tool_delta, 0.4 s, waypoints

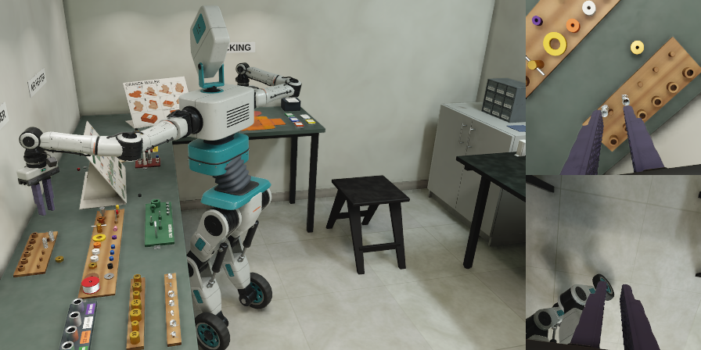R -99 717 2504, 2 100 -8, 97 0 23, 19. L -737 745 1428, 0 100 1, -39 1 -92, 28. Base. Camera 899, 0 39 92, 100 -1 0

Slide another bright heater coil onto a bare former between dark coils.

R500500500 L495523562499499494500 B500500500
